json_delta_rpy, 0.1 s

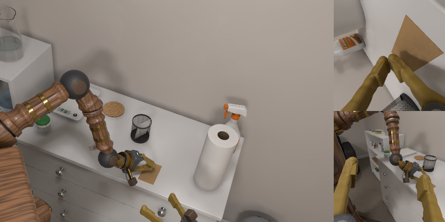R 464 -85 271, -26 96 -7, 93 23 -30, 100. L 593 202 41, 84 -3 -54, -54 2 -84, 0. Camera 107 -564 1212, 40 60 -69, 89 -43 15

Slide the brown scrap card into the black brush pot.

{"left": {"position": {"x": -0.1, "y": 0.0, "z": -4.9}}}
